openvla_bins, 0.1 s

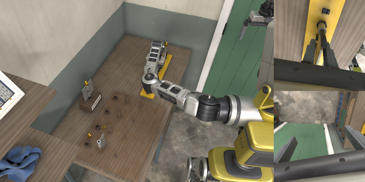R 550 -252 1015, 0 65 76, -99 -8 7, 110. L 114 -125 1401, 0 65 76, 93 28 -24, 19. Base. Camera 1082, 0 -65 -76

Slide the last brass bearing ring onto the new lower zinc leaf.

128 128 128 128 128 128 255 128 124 123 128 128 128 43 128 128 128
